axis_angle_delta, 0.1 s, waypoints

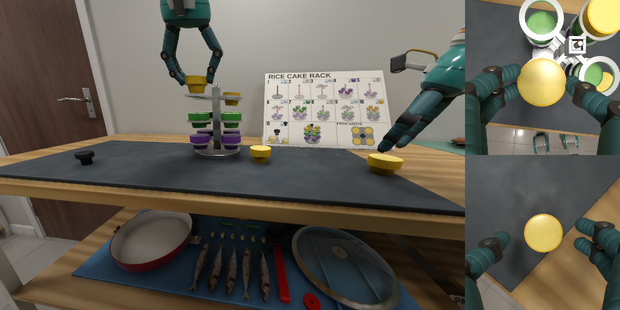R 447 -343 78, 31 18 -93, 50 -86 0, 69, tips 0 -44 145, 12 42 147, -12 43 147. L 591 31 205, 35 -6 -93, -18 -98 -1, 44, tips 0 31 145, 12 -30 146, -12 -30 146. Camera 193 -10 141, 95 -10 -30, -11 -99 0

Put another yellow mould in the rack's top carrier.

right position: 0.0 0.1 0.1; rotation: -0.09 0.21 -0.97 0.7; gripper: 7.0; thumb: 0.0 0.0 0.0; index: 0.0 0.0 0.0; middle: 0.0 0.0 0.0
left position: 0.0 0.0 -0.3; rotation: -0.42 0.87 -0.27 0.2; gripper: 2.9; thumb: 0.0 -0.9 -0.2; index: 0.0 0.8 -0.2; middle: 0.0 0.7 -0.2
